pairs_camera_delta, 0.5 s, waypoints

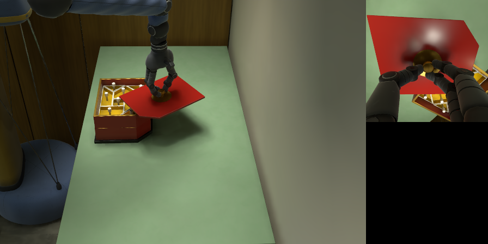R -86 -130 1691, 1 78 62, -83 35 -43, 10, tips 0 -19 175, 15 20 178, -15 7 176. Base. Camera 1955, 2 -78 -62

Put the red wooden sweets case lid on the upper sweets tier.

position x=-66 y=+4 z=-8 rotation rx=-0.4 ry=-28.7 rz=-22.9 grip=-10 thumb thumb_x=+0 thumb_y=+28 thumb_z=-14 index index_x=+0 index_y=-31 index_z=-15 middle middle_x=+0 middle_y=-8 middle_z=-3 | base forward=+0 left=+0 turn_left=+0.0
